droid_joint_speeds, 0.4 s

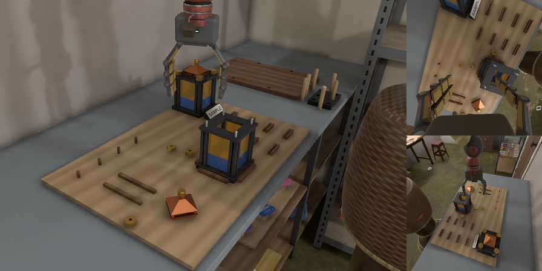R joints -29 17 31 91 0 42 86, 522 273 202, -2 -1 -100, -84 -54 2, 107. Torso joints 321. Camera -21 871 546, 56 -66 -50, -74 -67 5

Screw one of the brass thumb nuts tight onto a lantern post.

[0.04, 0.44, -0.03, -0.39, -0.01, -0.03, -0.69, 0.62, 0.000]
